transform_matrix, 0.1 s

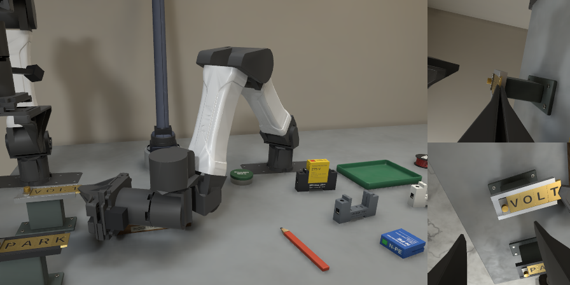R 277 -249 153, 5 1 -100, 2 100 1, 75. L 279 -146 71, -34 -94 -1, 0 2 -100, 1. Camera 861 -21 339, -94 17 -31, 17 99 2
right matrix: -0.998 0.016 0.054 0.277 0.017 1.000 0.013 -0.249 -0.054 0.014 -0.998 0.153; gripper: 0.075
left matrix: -0.940 0.000 -0.342 0.279 0.342 0.016 -0.940 -0.146 0.006 -1.000 -0.014 0.071; gripper: 0.001

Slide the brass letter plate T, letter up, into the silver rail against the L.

right matrix: -0.998 0.017 0.055 0.277 0.017 1.000 0.012 -0.249 -0.054 0.013 -0.998 0.153
left matrix: -0.941 0.005 -0.339 0.279 0.339 0.004 -0.941 -0.147 -0.003 -1.000 -0.006 0.076; gripper: 0.023
